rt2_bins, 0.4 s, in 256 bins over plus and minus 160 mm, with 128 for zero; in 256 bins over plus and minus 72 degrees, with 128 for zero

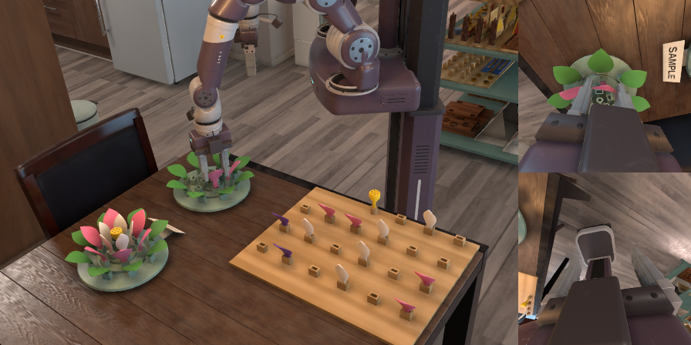R 323 -137 211, 0 0 -100, 0 -100 0, 94. L 418 283 97, 0 1 -100, 93 38 0, 43. Base. Camera 239 1498 872, 5 -84 -54, -100 -1 -7

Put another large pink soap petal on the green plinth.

0 128 128 128 128 128 128 0 128 129 117 128 128 128 163 128 128 128
